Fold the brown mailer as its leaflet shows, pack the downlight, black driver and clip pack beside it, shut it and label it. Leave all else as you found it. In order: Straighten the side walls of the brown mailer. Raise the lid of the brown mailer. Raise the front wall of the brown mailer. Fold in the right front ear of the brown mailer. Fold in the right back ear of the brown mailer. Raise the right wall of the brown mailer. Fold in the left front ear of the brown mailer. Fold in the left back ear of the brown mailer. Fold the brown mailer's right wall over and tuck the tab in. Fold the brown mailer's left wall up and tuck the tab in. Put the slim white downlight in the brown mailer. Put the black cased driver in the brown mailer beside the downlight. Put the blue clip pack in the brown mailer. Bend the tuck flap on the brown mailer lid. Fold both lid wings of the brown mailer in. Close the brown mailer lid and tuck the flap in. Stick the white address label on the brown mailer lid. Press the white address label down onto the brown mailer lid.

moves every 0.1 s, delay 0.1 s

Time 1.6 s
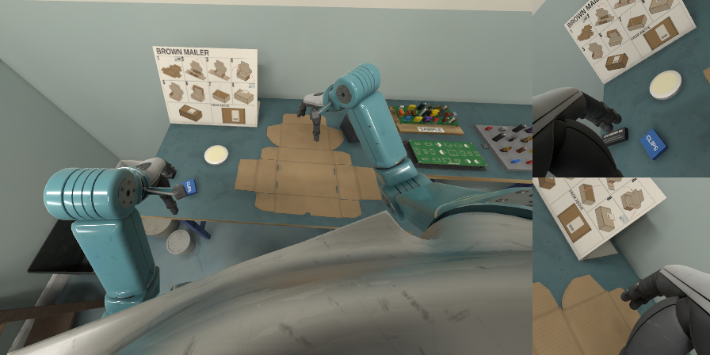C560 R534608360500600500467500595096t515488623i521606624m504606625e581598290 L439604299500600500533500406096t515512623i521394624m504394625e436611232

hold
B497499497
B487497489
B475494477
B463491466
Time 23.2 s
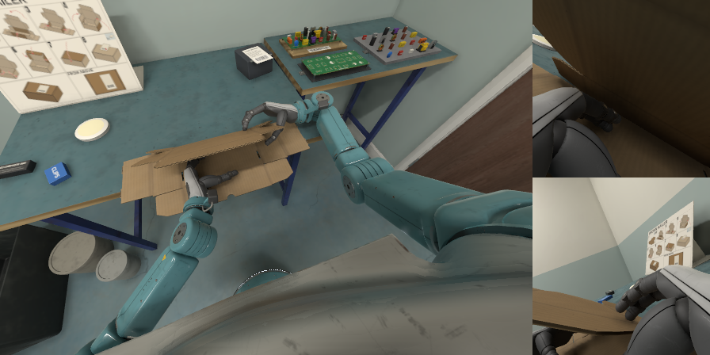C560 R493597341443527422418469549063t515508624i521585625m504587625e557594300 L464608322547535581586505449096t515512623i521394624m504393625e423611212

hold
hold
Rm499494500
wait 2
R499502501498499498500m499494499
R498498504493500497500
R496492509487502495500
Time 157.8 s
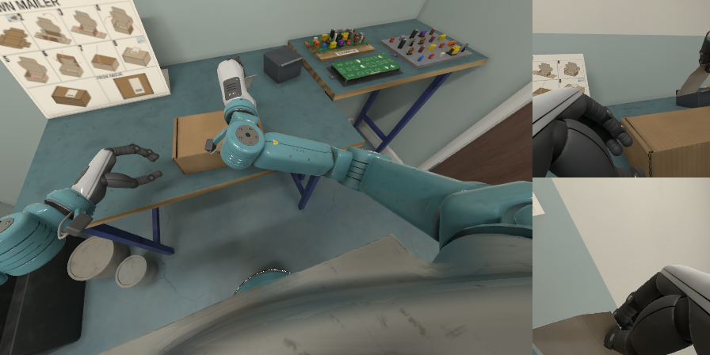C560 R482568355511548587476416549000t515542624i521552626m504553624e554589304 L433588308559565548528539412025t515474624i521433625m504433625e370556205

R486500479500502499500 L500486523496509497500
R486501479499502499500 L500487523496509497500
R487503480499502499500 L502488523496510496500
R488505482500502500500 L505489522497511496500
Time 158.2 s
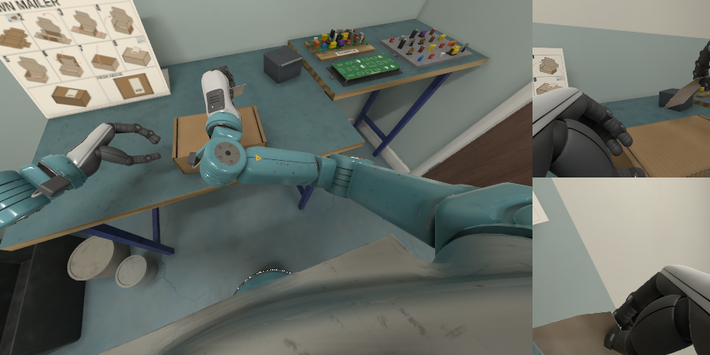C560 R476568346513548587476417550000t515542624i521552626m504553624e545590301 L433583317568564535517533407025t515474624i521433625m504433625e369549215

R489506483500502500500 L506491522497510496500
R489505483500503499500t503510496m500494497 L505492522497510497500
R489506483500503499500e484500493 L506492522497510497500e517464540
R493514485 L515495530496515496500e526476551
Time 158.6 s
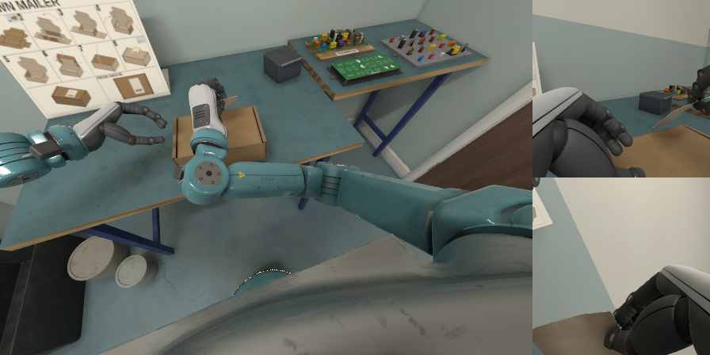C560 R471570339517548586477417551000t515542624i521552626m504553624e537592297 L436579326576561521504529404025t515474624i521433625m504433625e371531232

R498525487498501499500 L528499541495521494500e537494565
R502528490497500499500e505514485 L533502542496519495500e538510560
R503522491496500499500e504516482 L528504534498511497500e530517542
R501512492497500499500e502512486 L516502521e518512523
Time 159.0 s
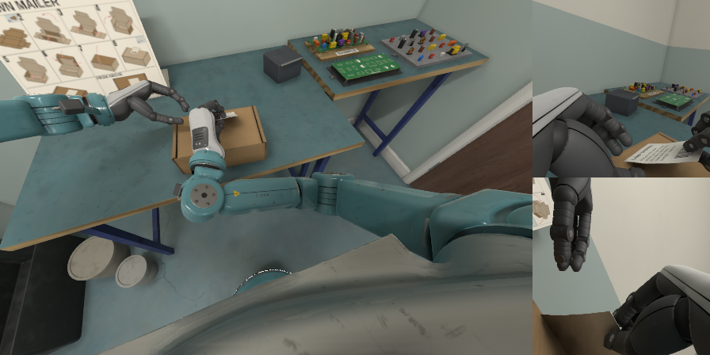C560 R471580333519550584477419553000t515541624i521552625m504552624e536595292 L447578341583556497481523405026t515474624i521433625m504433625e385527255

Re500505493 L507501509500500500500
L501500502
hold
hold
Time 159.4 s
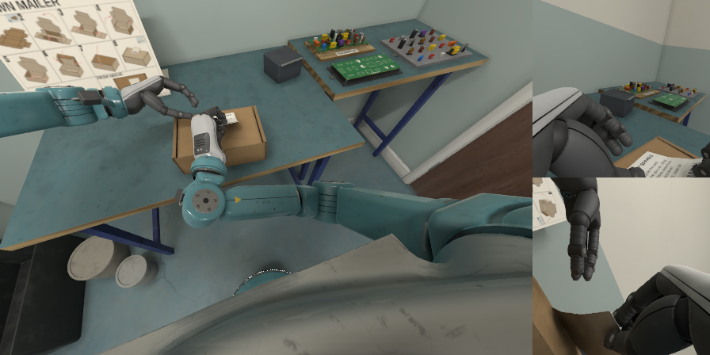C560 R471582332519552583476420555000t515541624i521552625m504552624e537598289 L450579345583556496480523405026t515474624i521433625m504433625e390529262

hold
R499494504502502501500
R498490506503504501500
R499497501500503500500
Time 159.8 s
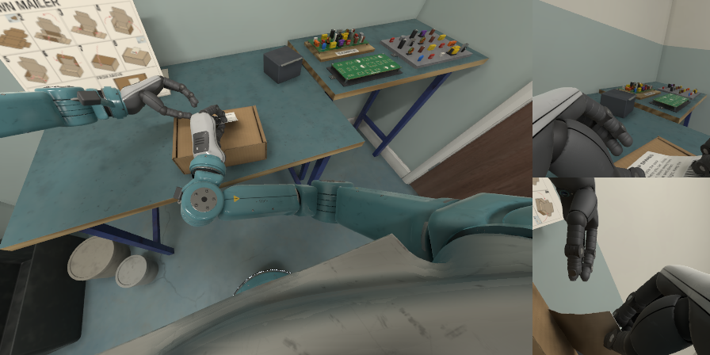C560 R470580333520550584478419554000t515541624i521552625m504552624e536598289 L450579345583556496480523405026t515474624i521433625m504433625e390529262

R501508495497501499500 L502500500
R501514494494500499500 L513501498
R501514496492500498500 L525502497
R500512498491500497500 L530507499
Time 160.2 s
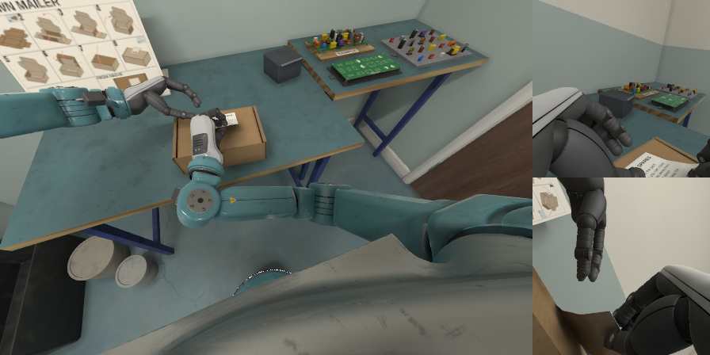C560 R471584332522555581478422559000t515541624i521552625m504552624e535598288 L453579344583556496480523405026t515474624i521433625m504433625e390529262

R500509499491500498500 L528512503
R500505499494500499500 L520516503
L510518502
L504518501
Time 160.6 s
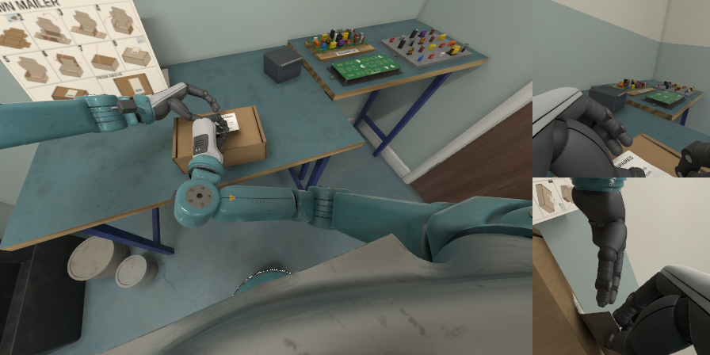C560 R471587331524562575476429566000t515541624i521552626m504552624e534599286 L463584345583556496480523405026t515474624i521433625m504433625e393533265

L501515501
L500512500
L499509500
L500509500t497501500
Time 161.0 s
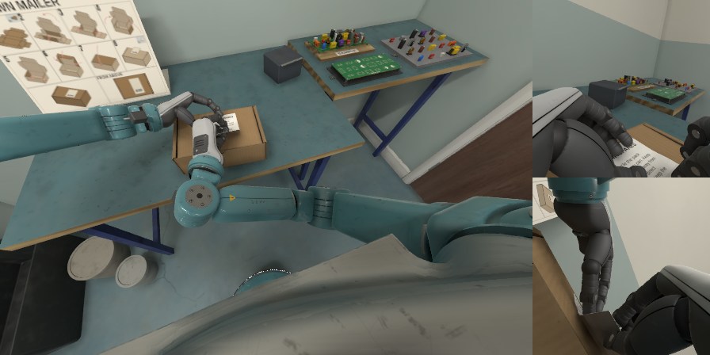C560 R471587331524562575476429566000t516541624i521552625m504552624e534599286 L464589345583555496480523405025t518473624i521433625m504433625e394538266

L500511500
Rt501511496 Lt495502500
hold
Lt494502501
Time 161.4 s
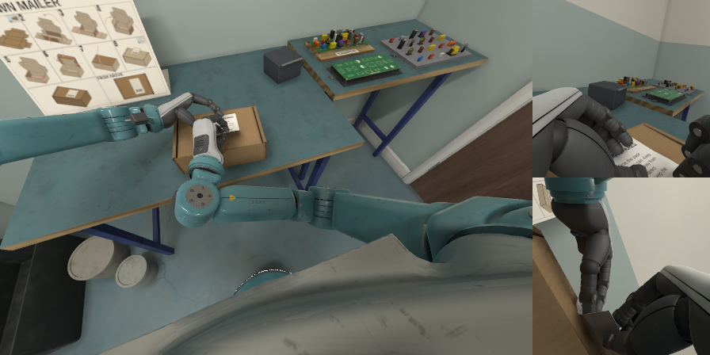C560 R471587331524562575476429566000t516541624i521552625m504552624e534599286 L464590346583555496480524405025t518473624i521433625m505433624e394539266

Lt493502501m498499502
hold
Lt492502500
R500501501 Lt492502500
Lt491502499m498498501
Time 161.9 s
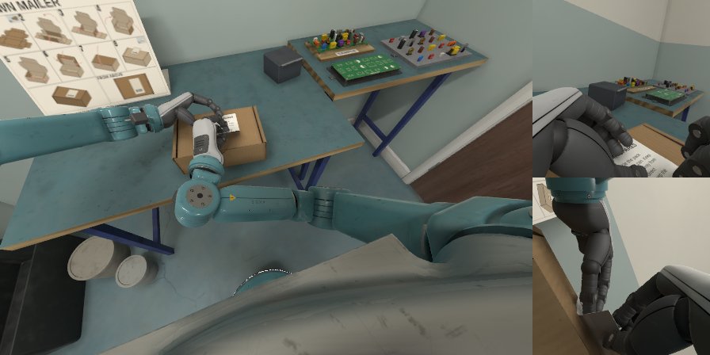C560 R471587331524562575476429566000t516541624i521552625m504552624e534599286 L464590346584555497480524405024t518473625i521433625m505433625e394539266

Lt491503499
Lm498498502
R500501501t499511496i499493497 Lt491503500m498498502
hold
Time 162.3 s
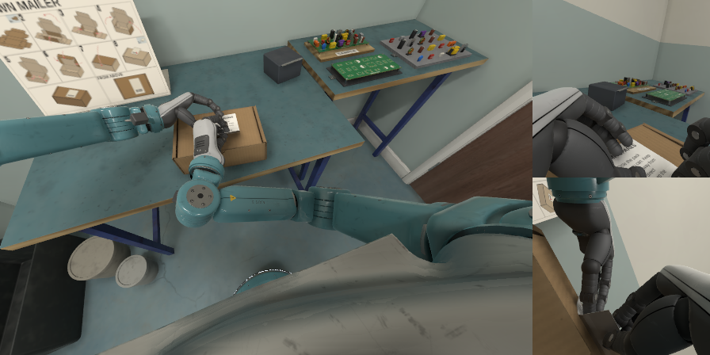C560 R471588331524562575476429566000t516541624i521552625m504552624e534600286 L464590346584555497480525405025t516473624i521433625m504433625e394539267

Lt491503500
Lm498497502
Lt491503500
Rt500505499i500497499m500498499
Rt500499500i500501500m500501500 Lt490503500m499497502
Lt490504500
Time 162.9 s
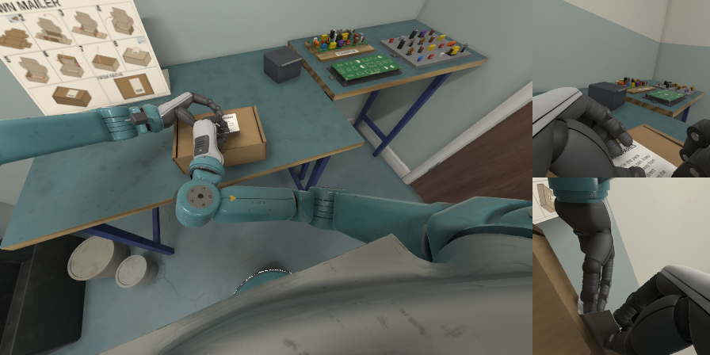C560 R471588331524562575476429566000t516541624i521552625m504552624e534600286 L464590346584555497480525405025t516473624i521433625m504433625e394539267

Rt500498500i500502500m500502500
Rt500498500i500502500m500503500 Lm499496502
Rt499496500i500504500m500504500 Lt490504499
Rt499491500i500509500m500508501
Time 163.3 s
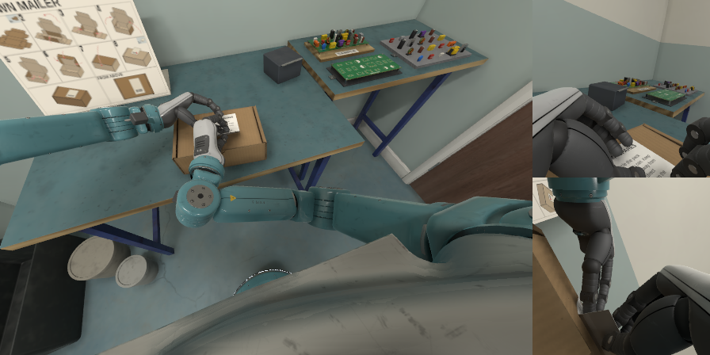C560 R471588331524562575476429566000t516539624i521554625m504554624e534600286 L464590346584555497480524405025t516473625i521433625m504433625e394539267

Rt499490500
Rt498490499i500506500m500506501
Lt490504500
Rt497495500 Lm499495502
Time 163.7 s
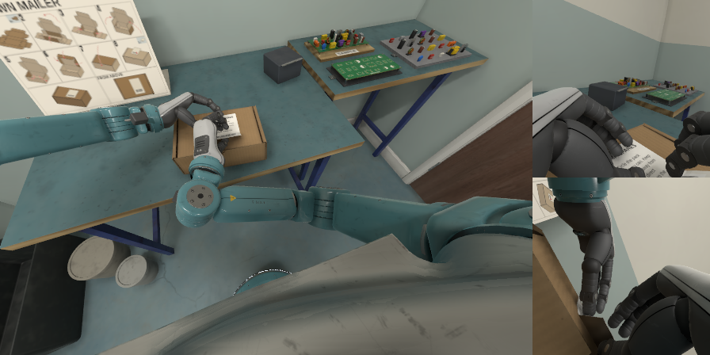C560 R471588331524562575476429566017t517530624i521562625m504562625e534600286 L464590346584555497480524405025t516473624i521433625m504433625e394539266

Lt489505500
Rt497497501
Rt497498501
hold
Rt497499500
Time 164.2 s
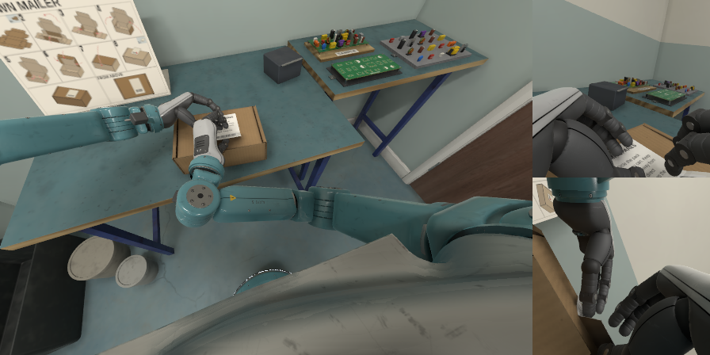C560 R471588331524562575476429566020t515528624i521563625m504563625e534600286 L464590346584555497480524405025t516473624i521433625m504433625e394539267

R500501501t497499500
R500498499t498500500 Lt489506500
R501494496e498496505 Lm499495503
R503492489e498494508
R504494482t500502500e498496505 Lm499494503
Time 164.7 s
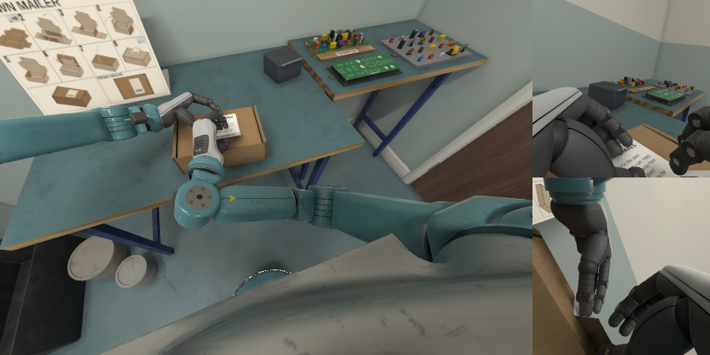C560 R471586330524562575476429566020t514528624i521563625m504563625e534599287 L464590346584555497480524405025t515473624i521433625m504433625e394539266

R504492488492500503500t501502500e495493507 Lt489506500
R504485501481500508500e490488511 Lm499495502
R501484515481500508500t501501500e491486514
R496492525490499504500e497486516
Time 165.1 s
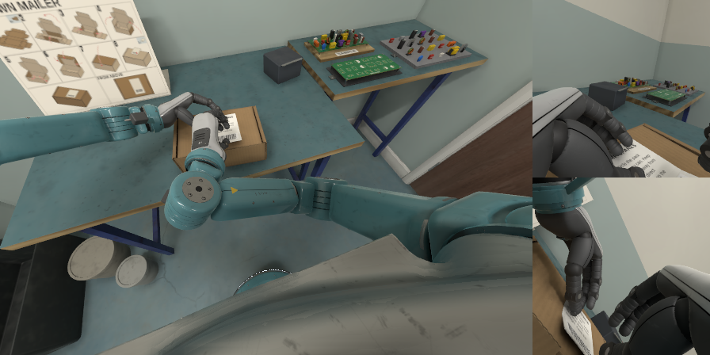C560 R473582327519575564481439577018t514530624i521563625m504563625e532596290 L464590346584555497480524405025t515473624i521433625m504432626e394539267

R494502529e503491513 Lt488507500m499495501
R495511527e505497507
R496516520
R497519512 Lt488508500
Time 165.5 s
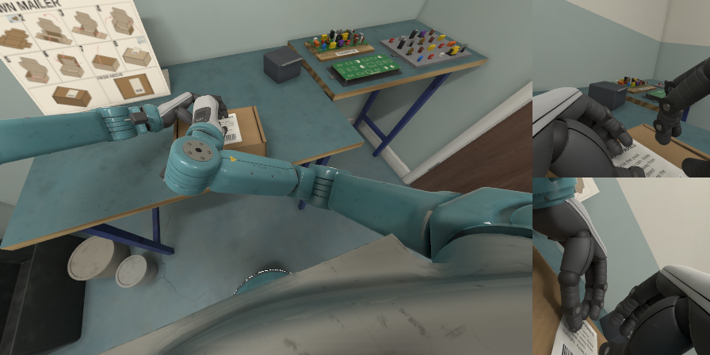C560 R471583337517578560481443580018t515530624i521563625m504563625e532592295 L464590346584555497480524405025t515472624i521433625m504431626e394539267

R499517506 Lm499497501
R499512502 Lt488509500
R500508499 Lm499498501
R501505496
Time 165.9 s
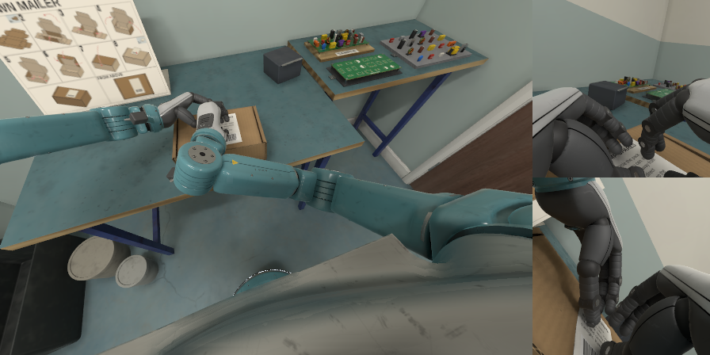C560 R470588339517578560482442580016t514532624i521563625m504563625e534594294 L464590346584555496480524405025t515472624i521433625m504431626e394539267

R502504492 Lm500499501
R502503489t501495501
R503502487t501493502 Lt488510500
R503502486t501492502 Lm499499500
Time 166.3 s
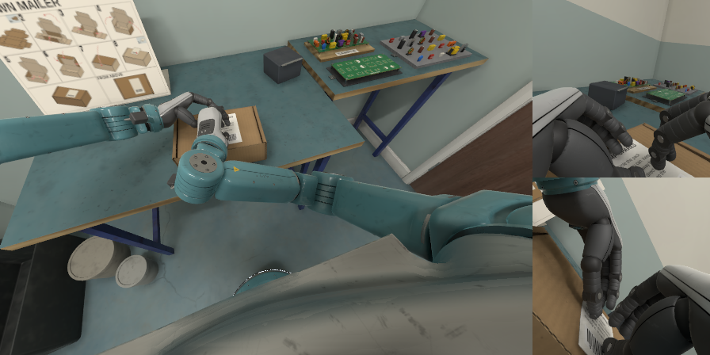C560 R471589335517578561481442579013t515535623i521563625m504563625e534595293 L464590346584555496480524405025t516473624i521433625m504431626e394539267

R502502490t501491502 Lm499500500
R501502495t501490502e499504494
hold
R500503500t501489502
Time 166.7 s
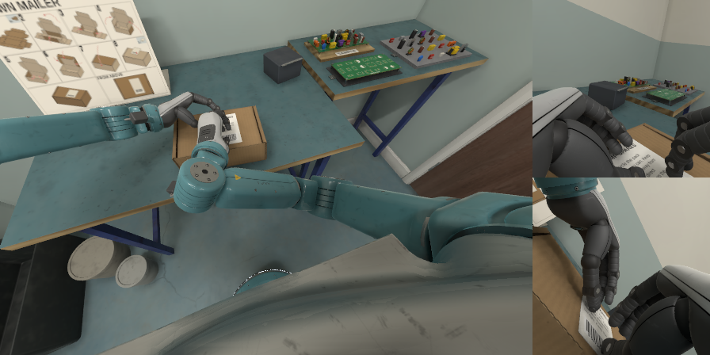C560 R472589331517578561481442579014t515534623i521563625m504563625e534596291 L464590346584555496480524405026t515473624i521433625m504431626e394539267

Rt501488502i500502500m500501500 Lt487511499i500499500
R500498501t501482502i500507500m500507500 L500507499t487518499i500493500m499494500
R500490500t502474501i500513500m500512500 L500499499t488525498i500488500m499487500
R501481501t502468499i500515500m500515500e493489510 L499488498t488528498i500488500m500485500
